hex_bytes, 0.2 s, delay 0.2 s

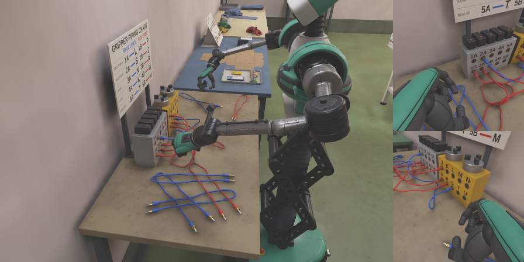R 60 686 1545, 17 87 -47, -93 -2 -37, 12, tips 17 27 106, 18 66 108, 6 43 74, -10 40 66, -21 39 60. L -35 638 902, 10 87 49, 98 1 -21, 13, tips 18 -27 106, 17 -67 108, 6 -43 74, -10 -40 66, -22 -39 59. Base. Camera 818, 0 53 85, 100 0 0

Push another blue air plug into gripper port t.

72D80397C8027E881DDDE800800800800800800800800800800800800800800800800800800800800800DC1800800800800800800800800800800800800800800800800800800
